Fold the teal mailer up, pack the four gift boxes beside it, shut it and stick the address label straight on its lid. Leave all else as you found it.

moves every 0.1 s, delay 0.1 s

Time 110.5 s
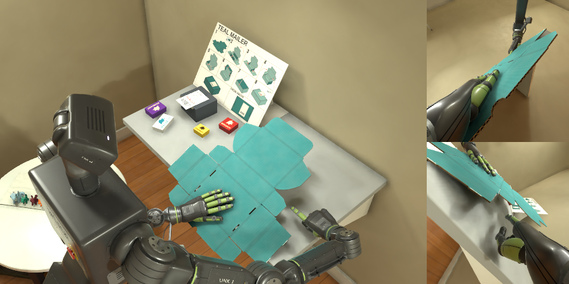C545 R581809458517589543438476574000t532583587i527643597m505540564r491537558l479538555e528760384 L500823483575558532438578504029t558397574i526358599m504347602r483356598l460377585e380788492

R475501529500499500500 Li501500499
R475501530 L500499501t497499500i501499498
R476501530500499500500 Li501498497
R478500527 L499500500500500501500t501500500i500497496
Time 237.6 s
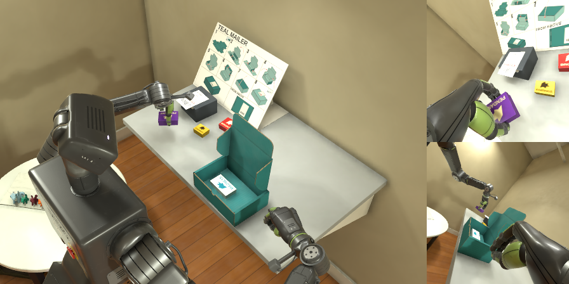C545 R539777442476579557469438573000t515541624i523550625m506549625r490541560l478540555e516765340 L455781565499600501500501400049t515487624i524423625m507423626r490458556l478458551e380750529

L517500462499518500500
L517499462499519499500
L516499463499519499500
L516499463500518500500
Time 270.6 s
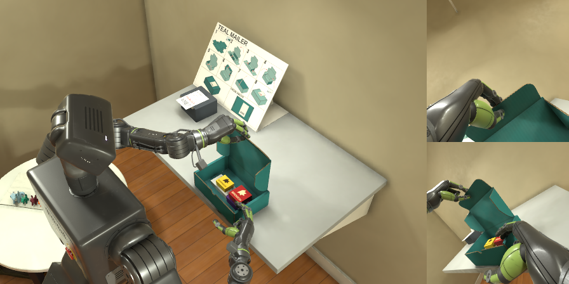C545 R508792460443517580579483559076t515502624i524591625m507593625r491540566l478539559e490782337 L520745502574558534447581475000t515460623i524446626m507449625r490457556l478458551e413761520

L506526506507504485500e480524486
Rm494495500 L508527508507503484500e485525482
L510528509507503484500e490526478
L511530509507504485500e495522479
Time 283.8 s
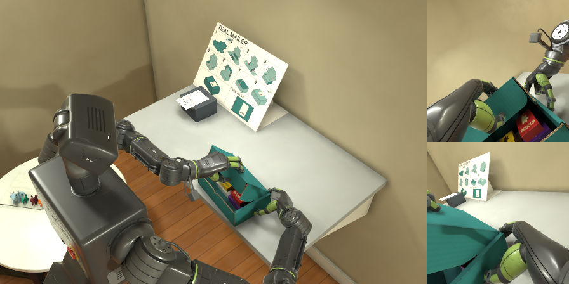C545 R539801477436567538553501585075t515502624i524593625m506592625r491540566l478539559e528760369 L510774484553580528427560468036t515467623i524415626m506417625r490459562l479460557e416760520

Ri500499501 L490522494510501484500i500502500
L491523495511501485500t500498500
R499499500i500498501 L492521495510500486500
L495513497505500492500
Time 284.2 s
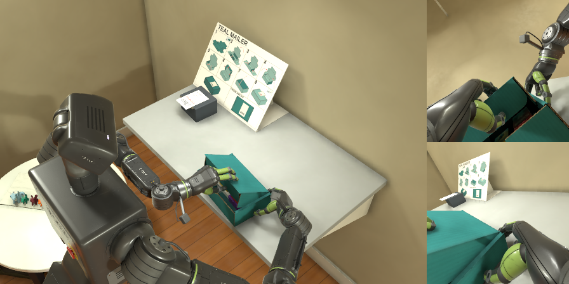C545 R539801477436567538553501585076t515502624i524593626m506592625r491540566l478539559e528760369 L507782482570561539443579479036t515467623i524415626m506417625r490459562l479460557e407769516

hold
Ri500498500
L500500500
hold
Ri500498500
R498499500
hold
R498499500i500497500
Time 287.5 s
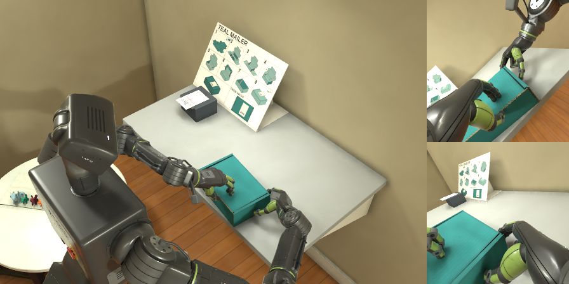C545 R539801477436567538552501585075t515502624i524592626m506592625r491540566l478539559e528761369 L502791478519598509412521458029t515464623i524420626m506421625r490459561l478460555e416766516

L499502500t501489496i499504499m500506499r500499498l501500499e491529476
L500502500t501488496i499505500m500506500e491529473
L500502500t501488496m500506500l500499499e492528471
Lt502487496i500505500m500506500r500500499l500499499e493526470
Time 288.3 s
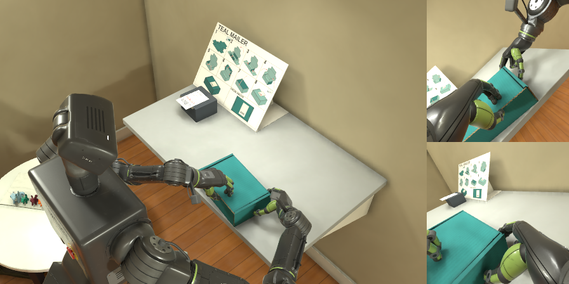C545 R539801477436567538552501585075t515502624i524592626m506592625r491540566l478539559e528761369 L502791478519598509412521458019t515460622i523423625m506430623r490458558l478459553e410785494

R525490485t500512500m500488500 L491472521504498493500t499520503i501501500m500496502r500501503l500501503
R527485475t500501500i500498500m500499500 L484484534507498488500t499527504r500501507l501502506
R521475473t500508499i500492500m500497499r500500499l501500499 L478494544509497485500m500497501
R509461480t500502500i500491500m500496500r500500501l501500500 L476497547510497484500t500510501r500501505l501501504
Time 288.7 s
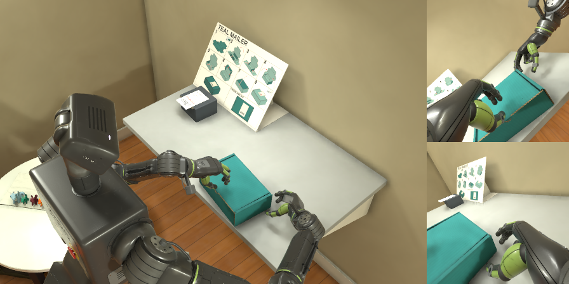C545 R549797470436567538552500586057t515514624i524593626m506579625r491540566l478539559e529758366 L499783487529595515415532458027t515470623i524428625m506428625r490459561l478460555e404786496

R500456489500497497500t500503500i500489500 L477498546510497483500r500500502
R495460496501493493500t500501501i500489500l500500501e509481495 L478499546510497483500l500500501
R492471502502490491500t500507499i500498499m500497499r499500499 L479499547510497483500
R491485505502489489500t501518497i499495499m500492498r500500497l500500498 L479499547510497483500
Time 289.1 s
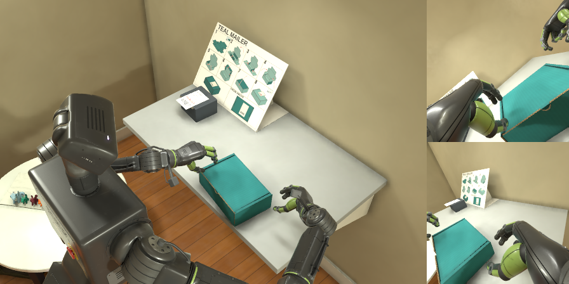C545 R551779465439571535546496589044t515518624i524578626m506575625r491540566l479539559e533750361 L489781510552579532430561462038t515480624i524427625m506427625r490460566l479461559e373782501

R491494506503488487500t500502500i500498500m500499500r499500500l500501500 L479500546509497484500e463495486
R492496507503487487500t500494501i500496501m500503501r500500501l500500501 L478500546509498485500
R492497507503488487500l500500501 L478500547509498486500
R491498506503488487500i500499500 L477502547507498488500
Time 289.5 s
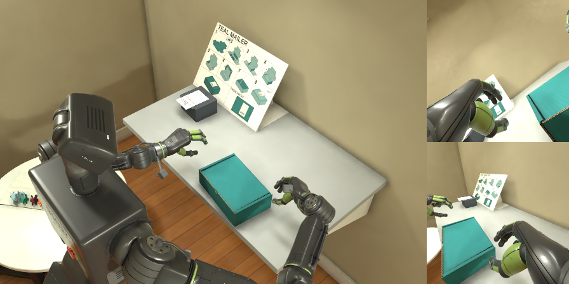C545 R548777467446579528529487595035t515524624i523576625m506573625r490540566l479539559e534749364 L482780529566563542446578468038t515480624i524427625m506427625r490459566l479461560e361780496

R491497505502488487500 L477503547505498491500
R492497506502488487500 L476504548504498493500
R491498506503488487500 L476504547504498493500
R491498506503488487500 L476504546504499493500
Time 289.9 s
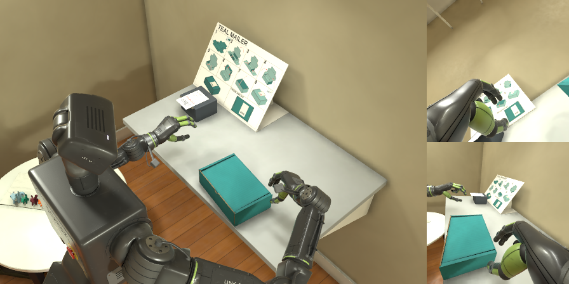C545 R545776470458588522508480598042t515519624i523575625m506575625r490540566l479539559e534749368 L472782551572549549459587474038t515480624i524427625m506427625r490459566l479461560e362787484

R491497505503488487500 L476503546504499494500
R491497505503487487500 L476502547503499494500
R491498505503487487500 L476503548503499494500e526501517
R491498506503488487500 L476503547504498494500e526497522
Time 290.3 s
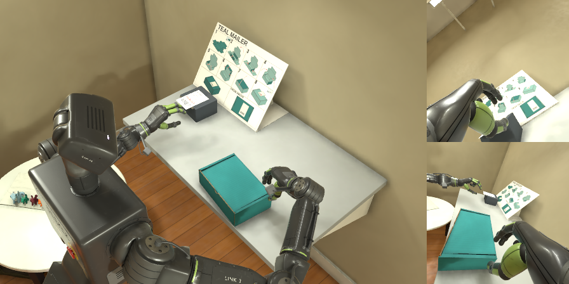C545 R542776472473594519485477596042t515519624i523575625m506575625r490540566l479539559e535748371 L462783572576539552468592478038t515480624i524427625m506427625r490459566l479461560e372790484

R491498506502488488500 L484509542503498496500e526493525
R491498505502488487500 L498519534502499497500e530492526
R493498503502491490500 L506520521e526493520
L505510508
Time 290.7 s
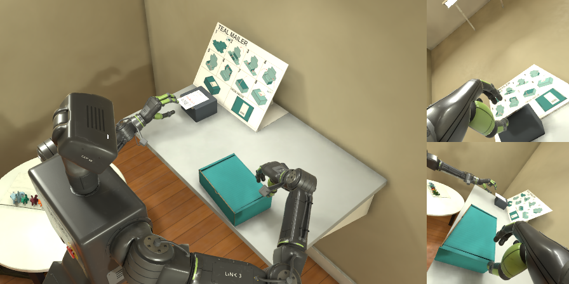C545 R539776475489598518463479590042t515519624i523575625m506575625r490540566l479539559e535747375 L456788591578531555475595482038t515480624i524427625m506427625r490459566l479461560e385788494

R499498498501499499500
hold
R499499499
hold
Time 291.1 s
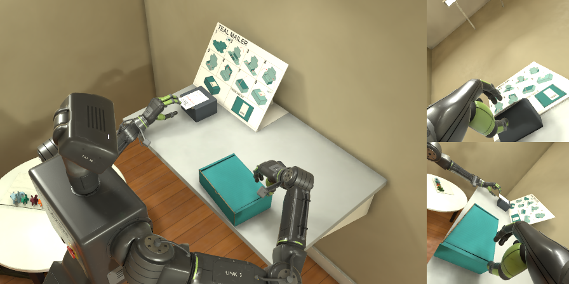C545 R538776475492598519459480589042t515519624i523575625m506575625r490540566l479539559e535747375 L457791593578531555475595482038t515480624i524427625m506427625r490459566l479461560e388787496

hold
L500498498
hold
hold
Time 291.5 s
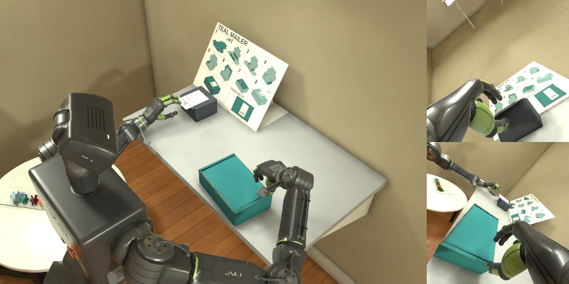C545 R538776476492598519459480589042t515519624i523575625m506575625r490540566l479539559e535747376 L457791593577531555475595482038t515480624i524427625m506427625r490459566l479461560e388787496

hold
hold
L507498504t500497500i500501500m500501500
L514498509t501489498i499505499m500505499r500500498l500499498
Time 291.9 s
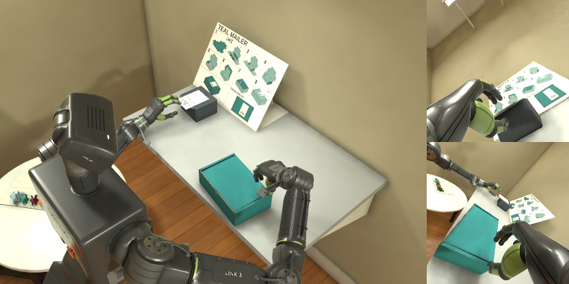C545 R538776476492598519459480589042t515519624i523575625m506575625r490540566l479539559e535747376 L458791594578531555475595482037t515479624i524427625m506427625r490459566l479461560e389787497

L517498511t500495500i500502500m500502500r500501500l500499500
L516498511t501487497i499506499m500506498r500500498l500500498
L509497506t499500500i500500501m500501500r500500501l500500501
L502498501t499505501m500500501
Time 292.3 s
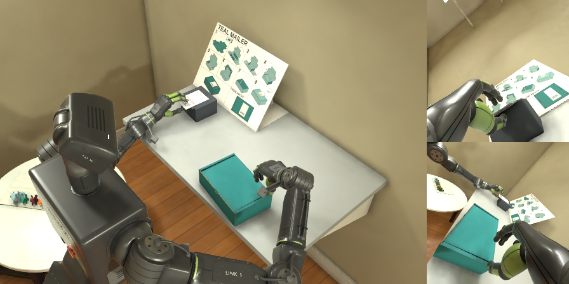C545 R538776476492598519459480589042t515519624i523575625m506575625r490540566l479539559e535747376 L465791598578531555475595482022t516469623i523432625m506432624r490460565l478461558e395784501

Lt499508502
hold
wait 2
Lt500494500i500506500m500505500
hold
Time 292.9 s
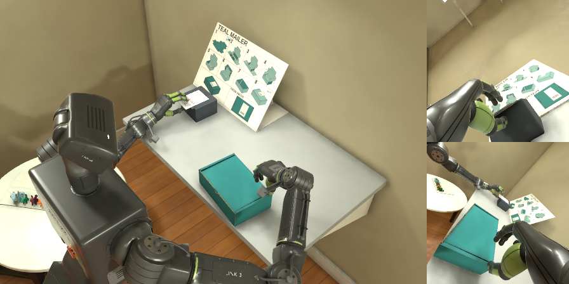C545 R538776476492598519459480589042t515519624i523575625m506575625r490540566l479539559e535747375 L465791598578531555475595482031t515476624i523430626m506430626r490460566l478461559e395783502

Lt500494500i500506500m500506500
Lt500495500i500506500m500506500
Lt500496500i500506500m500506500
Lt500496500i500506500m500506500
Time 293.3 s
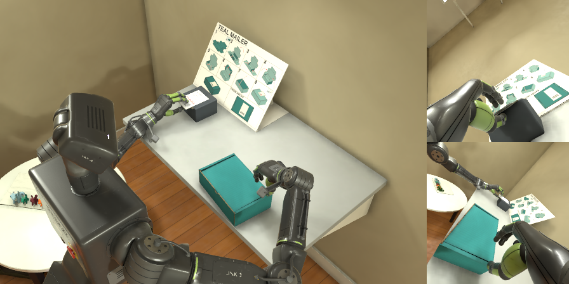C545 R538776476492598519459480589042t515519624i523575625m506575625r490540566l479539559e535747375 L465791598578531555475595482017t515469625i523437626m506437626r490460566l478461559e395783502

Lt500495500i500506500m500506500
Lt500495500i500506500m500506500
Lt500495500i500507500m500506500
Lt500495500m500505500
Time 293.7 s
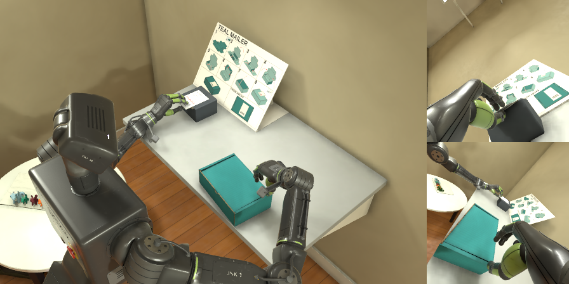C545 R538776476492598519459480589042t515519624i523575625m506575625r490540566l479539559e535747375 L465791598578531555475595482004t515464625i524445626m506445626r490460566l478461559e395783502

Lt500495500i500503499
Lt500497499i499504499m500502499
Lt501492497i499505498m499504497r500500499l501500499
Lt501489495i498508497m499506496r500500497l501500497
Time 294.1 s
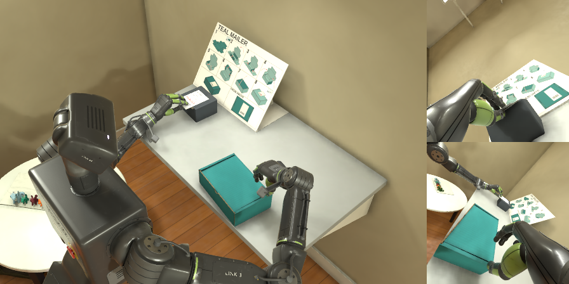C545 R538776476492598519459480589042t515519624i523575625m506575625r490540566l479539559e535747375 L465791598578531555475595482000t515461625i524448626m507447626r490460566l478461559e395783502

Lt501488495
Lt501489496r500500497
Lr500500497l501500498e492498504
Ll501499498e485496507
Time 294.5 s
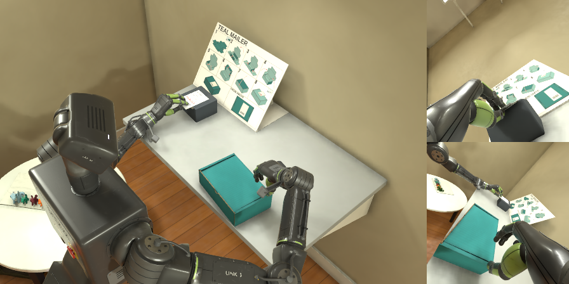C545 R538776476492598519459480589042t515519624i523575625m506575625r490540566l479539559e535747375 L465791598578531555475595482000t515461624i524449626m506448625r490460562l479461556e394783503

Lr500500497l500500498e485494508
Lr500500497l500500498e487494508
Le487493508
L498499499r500499497l500499498e488493508
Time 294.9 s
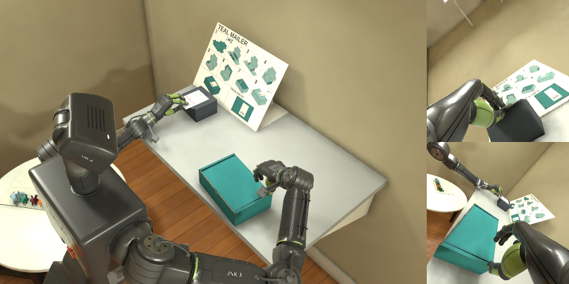C545 R538776476492598519459480589042t515519624i523575625m506575625r490540566l479539559e535747375 L465791598578531555475595482000t515461624i524449626m506448625r490460560l479460554e389781505

Le489492509
L498499499501499500500e490491509
Lr500499499l500499499e491491509
Le491490510
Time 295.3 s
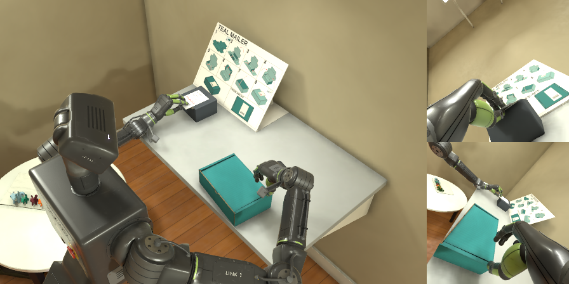C545 R538776476492598519459480589042t515519624i523575625m506575625r490540566l479539559e535747375 L465791598578530555475595482000t515461624i524449626m506448625r490459557l479459552e384778509

Le492490510
Lr499499499e493489510
Le494489510
L498499500e495489510
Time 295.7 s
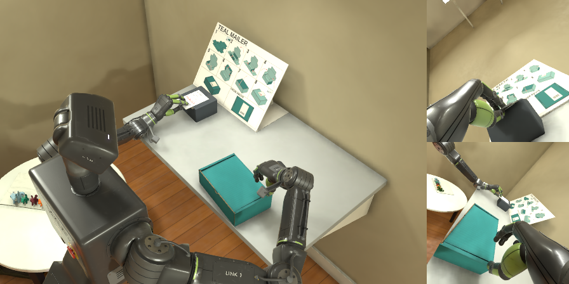C545 R538776476492598519459480589042t515519624i523575625m506575625r490540566l479539559e535747375 L465791598578530556476595482000t515460624i524449626m506448625r490458556l478458551e380773513

Le495488510
Le496487510
Le498487509
L497498500e498487510
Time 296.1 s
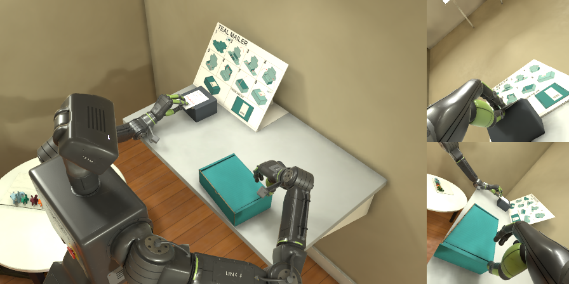C545 R538776476492598519459480589042t515519624i523575625m506575625r490540566l479539559e535747375 L465791598578530555476595482000t516460624i524448626m506448625r490458556l478458551e378769517

Le499486510
L497496500e498488508
L496488499
L494481497
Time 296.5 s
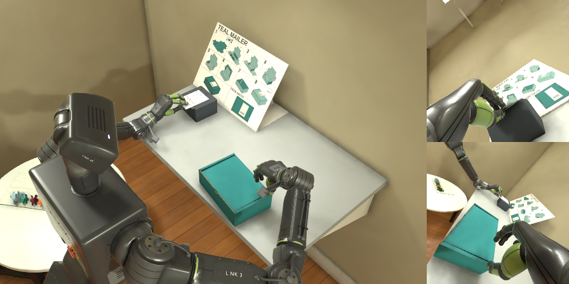C545 R538776476492598519459480589042t515519624i523575625m506575625r490540566l479539559e535747375 L465791598578530555475595482000t516460624i524448626m506448625r490458556l478458551e378763521

L491474494
L491470490
L496467485
L504469477
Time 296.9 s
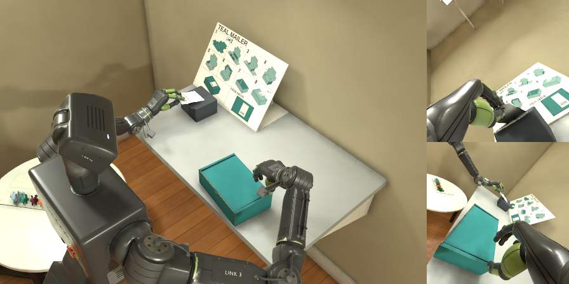C545 R538776476492598519459480589042t515519624i523575625m506575625r490540566l479539559e535747375 L462781596577531556475595482000t515460624i524449626m506449625r490458556l478458551e368758521

L514482464
R501499498 L521494455500501500500
L524498452e497514489
L524498451501501500500e501516489
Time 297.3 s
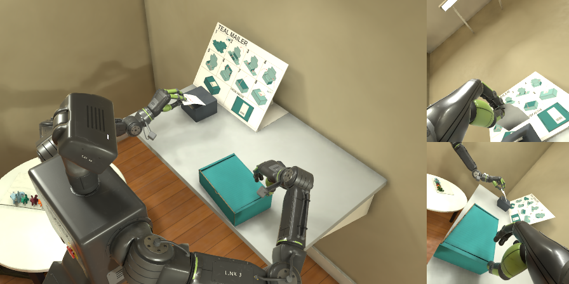C545 R538776476492598519459480589042t515519624i523575625m506575625r490540566l479539559e535747375 L467774582578531555475595482000t515460624i524449626m506449625r490458556l478458551e360758518

R500499499 L524499451i498508497m500504498r500499500e504519487
L523499452500501500500
L523499452
R500499499500501501500 L523499452501501500500
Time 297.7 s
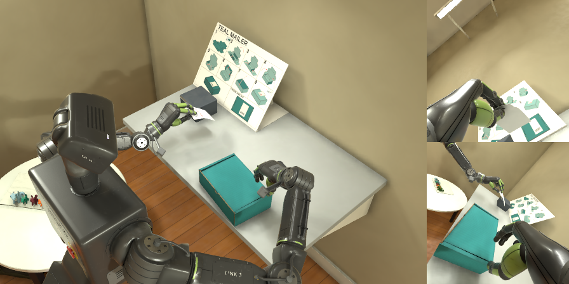C545 R538776476492598519459480589042t515519624i523575625m506575625r490540566l479539559e535747375 L477774561578531554474595482000t515460624i525450626m507449625r490457556l478458551e361766512

R500499499 L523498452501502500500
L523499451e515521485
R500499499 L522499451e517521484
L522498451500501499500e519521481
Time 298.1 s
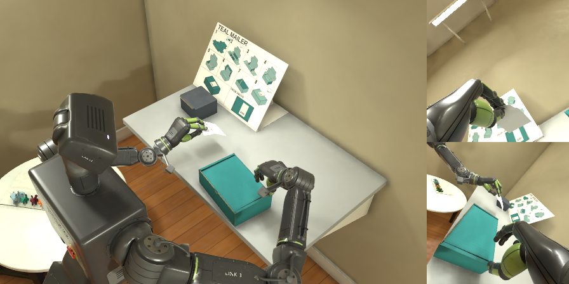C545 R539776475491598519460479589042t515519624i523575625m506575625r490540566l479539559e535747376 L487774540579531553474595483000t515460624i525450626m507449625r490457556l478458551e367777505

L521499451
R500499499 L520499451500501500500
L521499451
L521498451500501500500t500490497m499503499
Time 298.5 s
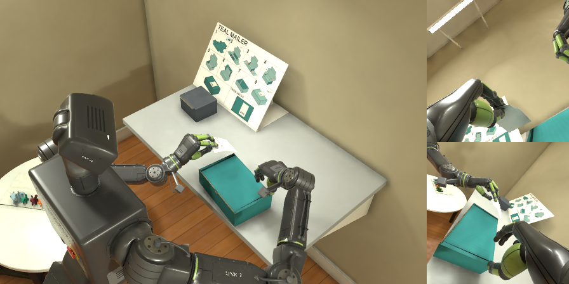C545 R539776475491598519460479589042t515519624i523575625m506575625r490540566l479539559e535747376 L497773519579531553474595483000t515460624i525450626m507449625r490457556l478458551e376786495

L520499451501502500500t500493498i497505498m499502499
R500499500 L520499451
L520499452i498505498m500503499e526510475
L518499458500501500500
